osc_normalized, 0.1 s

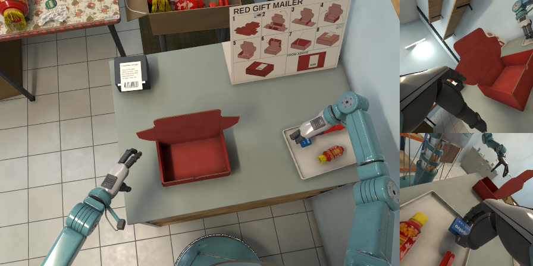R 496 -369 846, 0 0 -100, -13 99 0, 29, tips 15 23 124, 22 67 125, 5 68 125. L 466 222 937, 28 -32 -91, -81 42 -40, 96, tips 15 12 123, 22 -106 124, 4 -106 126. Base. Camera 235 53 1952, 30 -6 -95, -18 -98 0

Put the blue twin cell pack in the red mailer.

[-0.007, 0.057, 0.068, -0.002, 0.000, -0.041, 0.69, 0.000, 0.000, 0.000, 0.000, 0.000, 0.000, 0.000, 0.000, 0.000, 0.000, 0.000, 0.000, 0.000, 0.000, 0.000, -1.00, 0.000, 0.000, 0.000, 0.000, 0.000, 0.000, 0.000, 0.000, 0.000, 0.000, 0.000, 0.000]
